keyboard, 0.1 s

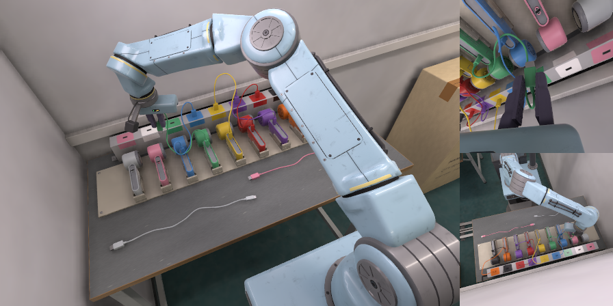R -249 471 565, -1 99 10, -100 -1 -1, 15. Base. Camera 640, -6 73 68, 100 8 0

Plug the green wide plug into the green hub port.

> d1 f1 w15 i4 q3 j1 x15
